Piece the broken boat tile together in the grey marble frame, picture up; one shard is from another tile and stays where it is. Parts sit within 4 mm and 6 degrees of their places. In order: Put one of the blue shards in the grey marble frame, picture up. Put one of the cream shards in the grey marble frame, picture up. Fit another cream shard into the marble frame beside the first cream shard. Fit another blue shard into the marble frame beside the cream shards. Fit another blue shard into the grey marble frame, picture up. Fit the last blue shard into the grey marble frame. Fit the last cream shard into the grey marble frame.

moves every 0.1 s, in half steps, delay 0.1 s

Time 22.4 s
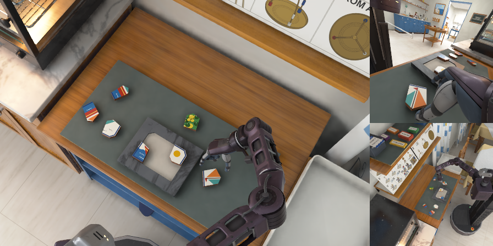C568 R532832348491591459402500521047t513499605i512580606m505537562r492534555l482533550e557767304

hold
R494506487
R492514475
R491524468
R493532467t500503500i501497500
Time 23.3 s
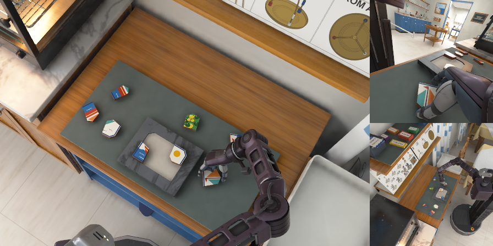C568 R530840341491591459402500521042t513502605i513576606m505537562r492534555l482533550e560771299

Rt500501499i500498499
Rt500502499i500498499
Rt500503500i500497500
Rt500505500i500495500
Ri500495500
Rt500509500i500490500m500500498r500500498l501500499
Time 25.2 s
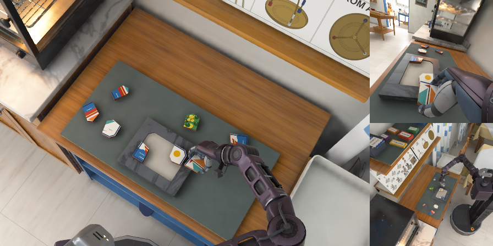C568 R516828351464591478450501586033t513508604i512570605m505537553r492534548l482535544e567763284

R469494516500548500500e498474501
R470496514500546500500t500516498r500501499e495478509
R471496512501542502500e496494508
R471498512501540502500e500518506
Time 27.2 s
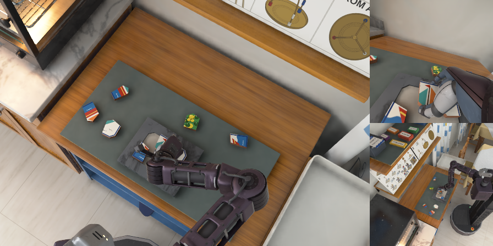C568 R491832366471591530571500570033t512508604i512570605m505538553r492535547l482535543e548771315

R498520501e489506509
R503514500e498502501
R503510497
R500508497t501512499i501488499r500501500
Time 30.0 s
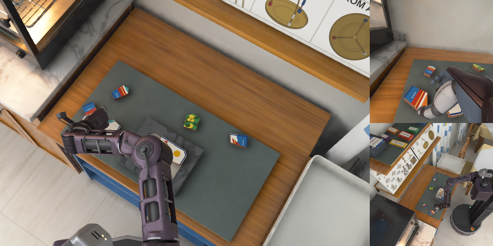C568 R433832391469584544582500557037t513505604i513574605m505536563r492534556l482533550e486771337

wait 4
R502500499
hold
R502500499
hold
hold
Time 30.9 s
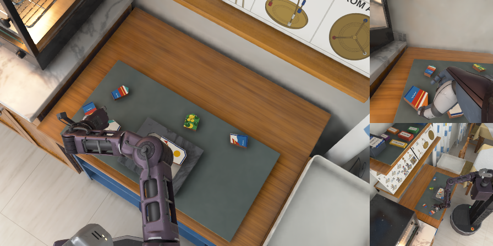C568 R433832391469584545582500557037t513505604i513574605m505536563r492534556l482533550e486771337

hold
R492506506
R486514517500502500500e485532494
R481526524e475550492
R482532523t500501500e475554489
R486532517t500506500i500495500m500500499r500500499e478544490
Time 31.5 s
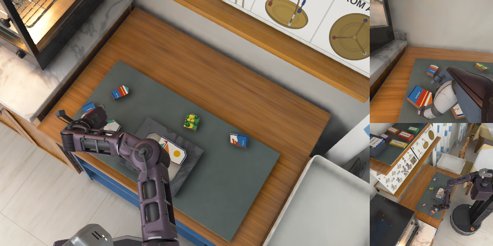C568 R431836395470584545583500556037t513505604i513574605m505536563r492534556l482533550e482779336

R492526509t500505500i500496500m500500499r499500500e485534492
R497518503t500501500i500499500m500501500e495524494
R499510498t500506500i500494500m500500499r500500499l500500499e499518496
Rt500504500i500496500m500500501r501500500l500499500e500516497
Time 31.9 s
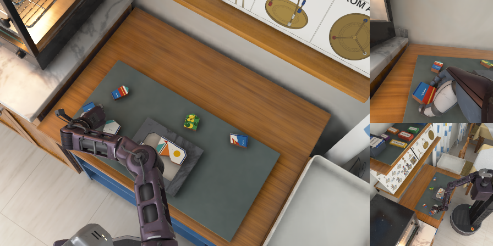C568 R430841397469584545583500556032t513509604i513570606m505537562r491534555l482533550e480785334

Rt500504500i500496500r500500501
Rt500504500i500496500r500500501l500500501
Ri500495500l500501500
R499500498t501509499i501490499m500500497r500500498l500501498
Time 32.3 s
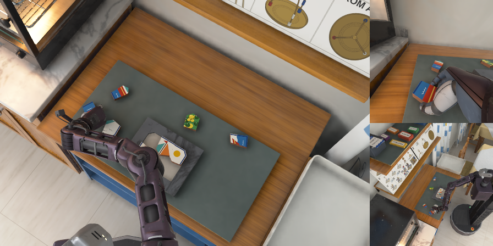C568 R430841397469584545583500556025t513513605i513565606m505537563r492533556l482533550e481786334

Rt501514497i501485497l501500498
Rt501514497r500500497l501500498
R500490497t501517497i502484497m500500497l501500498
R500472497r500500498
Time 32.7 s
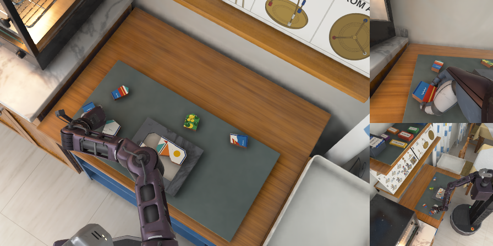C568 R430841397469584545583500556023t513514604i513564605m505537559r492533553l483533548e481786334

R514456491500488500500m500500497r500500498l500500498
R533452477500470500500t501516497m500500497r500500498l500500498e589458516
R554458465500452500500e624450513
R566466457500442500500m500500498r500500498l500500498
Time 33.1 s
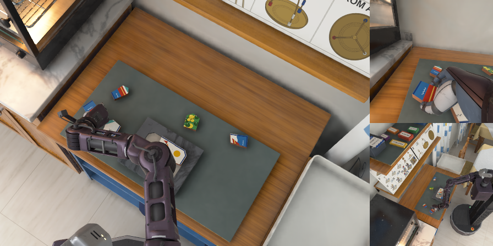C568 R435832393462584539572500570023t512515604i514564606m505537556r492533551l482533545e496778337

R569476452500436500500
R570482449500434500500t502516497m500501498r500501498l500501498
R570486449500432500500e634464458
R570488449500432500500e621456451
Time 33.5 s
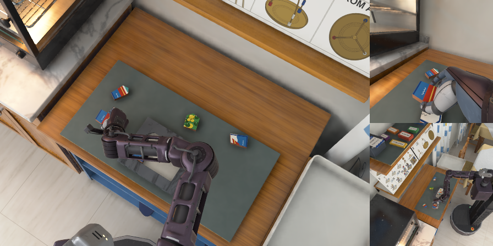C568 R448829384449584520535500594023t512515604i514564606m505538553r492534548l482534543e523772332

R568492451499434498500
R567494452499434498500r499501499l500501500
R565496450497432500500
R564496452498432501500
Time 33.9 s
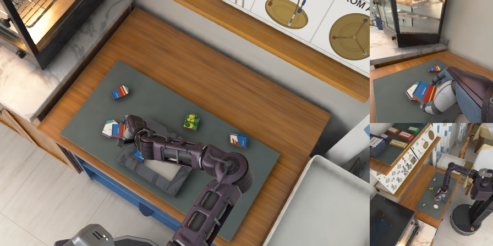C568 R462828373447584495491500600024t512515604i514564606m505538553r491535548l482535543e540762322

R560496457500438500500
R553494466501448502500e473410499
R544496471500456500500e485450497
R545502467499454498500e508488491
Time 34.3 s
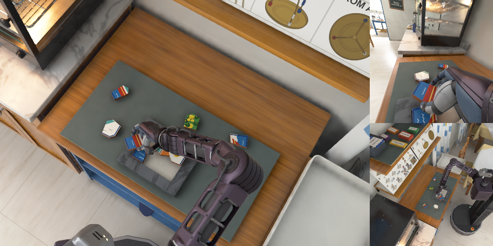C568 R472827365451584476455499589024t512515604i514564606m505538553r491535548l482535543e538746320

R552506459499446498500e521510488
R559510455499440498500t503516497i500484496r500501499e522520489
R558512454500438497500e519526492
R550514460500446497500e518530493
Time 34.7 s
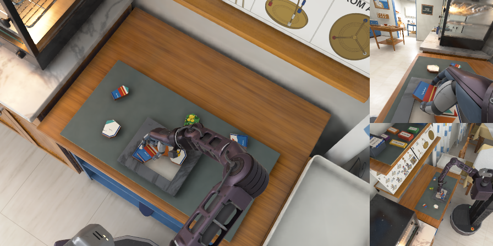C568 R484829356464584459425500566024t514515604i512564605m505538553r491536547l482535543e543749318

R535516470500460500500e515532496
R521516482500476500500e512526495
hold
R499502496
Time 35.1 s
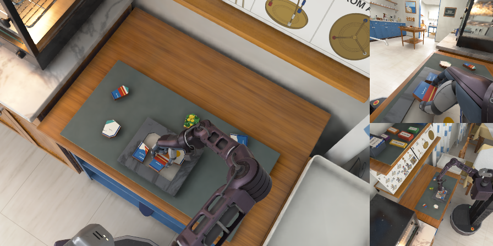C568 R490832352473584453414500550024t514514604i511564605m505538553r491536547l482535543e545754317

R496498498500498500500t500516497
hold
hold
hold
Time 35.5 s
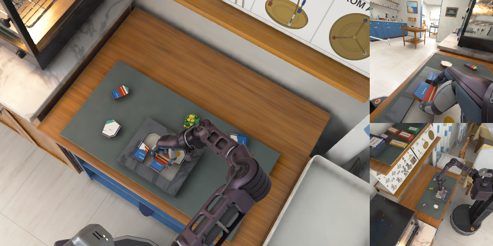C568 R490832352473584453413500550024t514514604i511564605m505538553r491536547l482535543e545754317

hold
hold
R496498498t499516497i503484497
hold
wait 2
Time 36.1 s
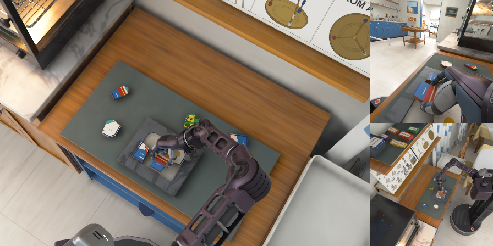C568 R489832352473584453413500550023t511515604i513564605m505538553r491536547l482535543e544754317

R499508498499504498500
R497518497497506500500e506518498
R499520498497506500500e509522495
R501514502e507520496
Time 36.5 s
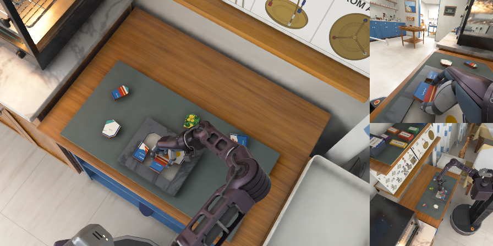C568 R489834352472583452415501552023t511515604i513564605m505538553r491536547l482535543e545757317

R501512502e506518498
R500512500t502512498i501488498e504520499
R500510497t500504500i500496500e504516499
Rt500499500i500501500e506508495
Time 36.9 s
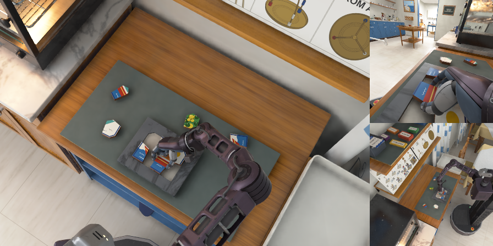C568 R490837352472583452415501553024t511514604i513564605m505538553r491536547l482535543e546760317

Rt500497500i500503500
Rt500495500i500505500
Rt501495500i500505500m500499504r500500503l500498502
Rt501497500i500502500m500499506r500499503l500499502
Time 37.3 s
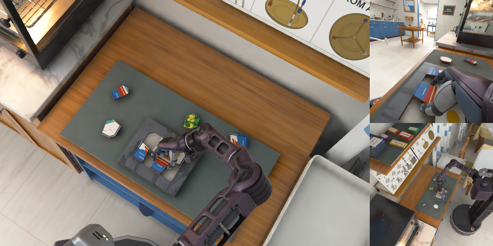C568 R490837352472583453415501553031t511510605i512569606m505537554r491536548l482535543e547760316

Rm500499506r500498506l500499505
R499490498m500500505r500500503l501499504
R500474500500502500500r500500503l500500502e512494487
R519462505498510501500m500500502r500500502l500500501e528496471
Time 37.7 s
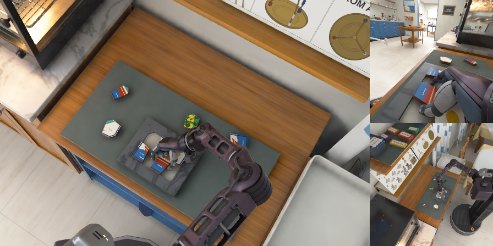C568 R490835352472583453415501553032t512509604i513570606m505537561r491535553l482533548e547760316

R550458513497524503500l500500501e545504451
R579466520494538505500i500501500m500500501r500500502e553514439
R596476524492546506500r500500501l501500501e552524435
R603484526494550508500
